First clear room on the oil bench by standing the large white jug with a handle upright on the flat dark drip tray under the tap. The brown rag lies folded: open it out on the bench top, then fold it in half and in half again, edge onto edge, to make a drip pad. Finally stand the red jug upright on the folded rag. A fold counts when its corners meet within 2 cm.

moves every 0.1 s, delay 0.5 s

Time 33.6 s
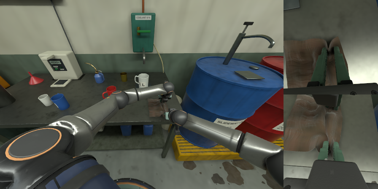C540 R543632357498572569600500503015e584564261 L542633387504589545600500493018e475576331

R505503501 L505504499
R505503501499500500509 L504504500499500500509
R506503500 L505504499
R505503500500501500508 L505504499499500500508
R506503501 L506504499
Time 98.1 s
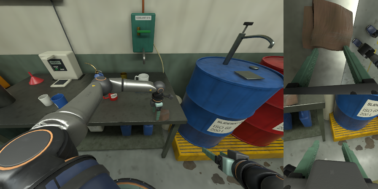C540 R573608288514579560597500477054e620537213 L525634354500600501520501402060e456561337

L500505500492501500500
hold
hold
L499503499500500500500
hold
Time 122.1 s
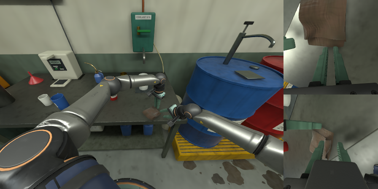C540 R534624350466576556553564445031e591563257 L529631371500600500434500575012e467560336

hold
hold
hold
R498502503
R495504505500500500497
R492506506
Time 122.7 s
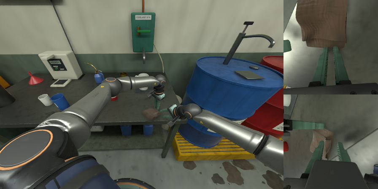C540 R534624350466576556553564445031e591563257 L529634371500600500434500575012e467561336

R491507507
R490507507
R491506507500500500496
R494506506
R496505505500500500496
R497504504
R496504504500500500496
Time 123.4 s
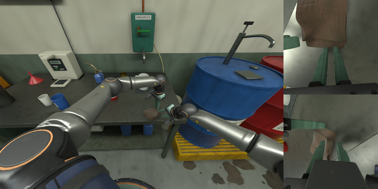C540 R531626352466576556553564445028e588565259 L529634371499600500434500575012e467561336

R497503504
R499502503500500500496
R499501501
R499501500500500500497
hold
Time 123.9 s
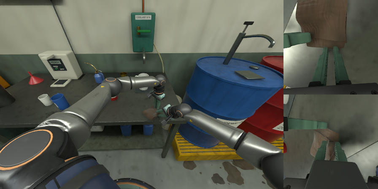C540 R527629355466576556553564445020e583567261 L529634371499600500434500575012e467561336

R500501501500500500497
hold
R500501500500500500497
hold
hold
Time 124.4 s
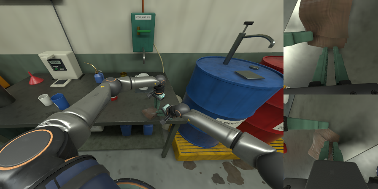C540 R526629356466576556553564445008e581568262 L529634371500600500434500575012e467561336

R500501501500500500505
R500500501
R501499501
R502496500
R504493500
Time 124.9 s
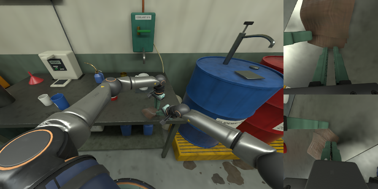C540 R526629356466575556553565445002e581568262 L529634371500600500434500575012e467561336

R505490501
R506489501
R506489501
R504491501
R502495501
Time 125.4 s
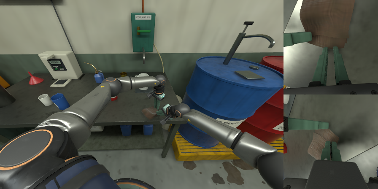C540 R527629356466575556553565446002e582567261 L529634371500600500434500575012e467561336

R501498501
hold
R501500500
hold
hold
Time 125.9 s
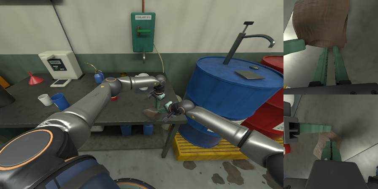C540 R529623356466575556553565446002e584564261 L529634371500600500434500575012e467561336

hold
R499500501502500503500
R498498501505500506500
R497496500509500509500
R496495499512500512500
R496494499513500513500
